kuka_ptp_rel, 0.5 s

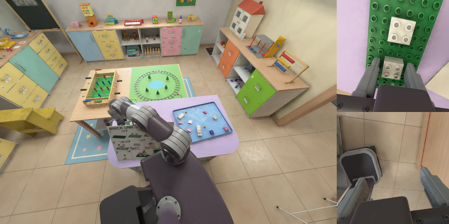R joints 43 19 25 104 0 31 -43, 321 -432 1032, 0 0 -100, 0 -100 0, 94. L joints 119 77 16 50 0 37 -119, -186 626 805, 0 0 -100, 0 -100 0, 45. Torso joints 809. Base. Head 65 56. Camera -31 66 1673, 24 51 -83, 91 -42 0

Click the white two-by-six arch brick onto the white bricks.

R: PTP_REL {A1 -0.03, A2 0.00, A3 -0.01, A4 -0.01, A5 -0.02, A6 0.01, A7 0.05}
L: PTP_REL {A1 -2.86, A2 -12.59, A3 5.54, A4 11.73, A5 0.57, A6 -4.45, A7 3.64}
